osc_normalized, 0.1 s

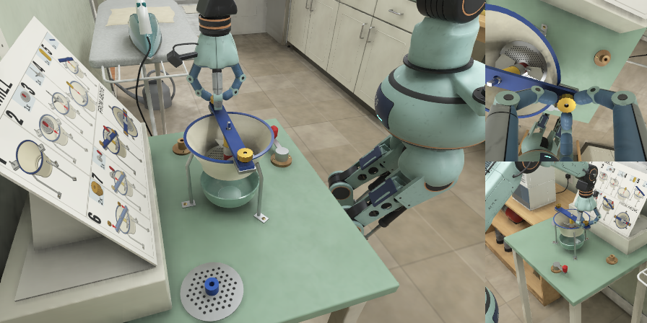R 503 280 928, 0 0 -100, 19 -98 0, 28, tips 0 -23 132, 19 11 132, -18 11 132. Camera 392 900 1263, 7 -78 -62, -99 -10 2

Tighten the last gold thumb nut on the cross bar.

[0.000, 0.000, 0.000, 0.003, 0.005, 0.356, 0.58, 0.000, 0.000, 0.000, 0.000, 0.000, 0.000, 0.000, 0.000, 0.000]
